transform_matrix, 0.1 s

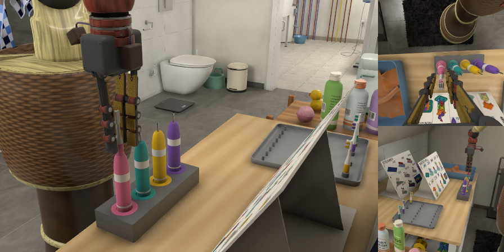R 423 -319 989, -1 0 -100, 10 99 0, 28. Base. Camera 783 -811 1262, -39 84 -39, 91 42 0
matrix: -0.995 0.104 -0.005 0.423 0.104 0.995 -0.002 -0.319 0.005 -0.003 -1.000 0.989; gripper: 0.028
base: 0.000 0.000 0.000

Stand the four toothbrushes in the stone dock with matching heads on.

matrix: -0.995 0.104 -0.007 0.422 0.104 0.995 -0.001 -0.319 0.007 -0.002 -1.000 1.028
